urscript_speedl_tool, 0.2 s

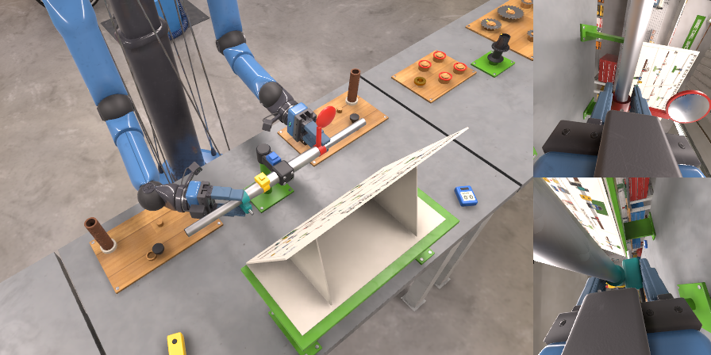R -117 816 556, 99 -1 -14, 1 100 0, 58. L 98 803 723, 59 11 -80, 6 -99 -9, 32. Base. Camera 973, -5 79 61, 100 6 0

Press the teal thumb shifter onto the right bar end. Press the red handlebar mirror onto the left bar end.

speedl(in_tool([0.030, 0.000, -0.038, 0.00, 0.00, 0.00]), a=5) # right
rq_move(125) # right
speedl(in_tool([0.050, -0.005, -0.002, 0.00, 0.00, 0.00]), a=5) # left
rq_move(255) # left
set_base([0.000, 0.000, 0.00])
